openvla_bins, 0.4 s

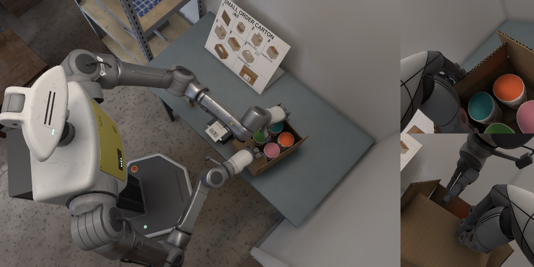R 222 83 1221, 55 -5 83, 65 -61 -46, 0, tips 18 45 134, 25 54 135, 6 53 134, -11 55 131. L 324 -38 1242, 11 29 95, -87 50 -5, 104, tips 9 11 133, 25 -113 135, 6 -113 135, -11 -114 131. Base. Camera 1374, -7 -32 -95

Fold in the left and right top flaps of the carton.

150 126 160 126 119 101 0 127 122 130 129 132 130 128 130 129 128 128 128 105 147 150 129 132 144 255 128 128 128 128 128 128 128 128 128 128 128 128 128 128 128
